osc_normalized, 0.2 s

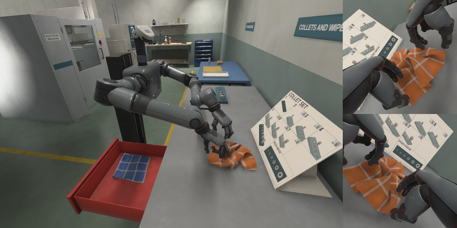R 527 -413 916, -1 1 -100, 100 -7 -1, 42, tips 17 18 124, 26 76 125, 6 76 124, -13 41 66. L 561 -274 918, 1 0 -100, -83 56 0, 42, tips 16 -17 124, 26 -76 125, 6 -76 124, -13 -40 66. Base. Camera 480 -994 1430, -22 85 -48, 97 22 -5

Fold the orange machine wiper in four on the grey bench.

[-0.021, 0.006, -0.170, 0.000, 0.000, 0.000, 0.13, 0.000, 0.000, 0.000, 0.000, 0.000, 0.000, 0.000, 0.000, 0.000, 0.000, 0.000, 0.000, -0.013, 0.014, -0.165, 0.000, 0.000, 0.000, 0.12, 0.000, 0.000, 0.000, 0.000, 0.000, 0.000, 0.000, 0.000, 0.000, 0.000, 0.000, 0.000, 0.000, 0.000, 0.000]
